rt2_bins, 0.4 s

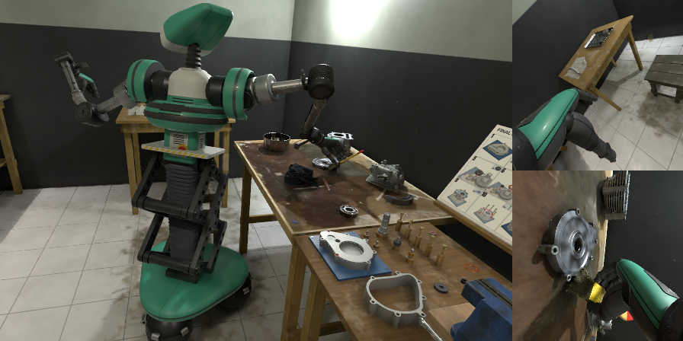R 316 -615 56, -26 -69 -68, 94 -35 0, 37, tips 15 20 124, 20 72 125, 4 72 126, -13 66 122, -28 68 109. L 242 677 228, 0 0 -100, -100 0 0, 96, tips 15 12 123, 21 -106 124, 4 -106 125, -13 -107 122, -28 -104 102. Base. Camera -1135 -585 581, 89 22 -39, 27 -96 6

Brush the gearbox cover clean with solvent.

0 124 117 150 128 128 128 196 128 128 128 128 128 128 128 128 128 128 128 128 128 128 128 128 128 128 128 128 128 0 128 128 128 128 128 128 128 128 128 128 128 128 128 128 128 128 128 128
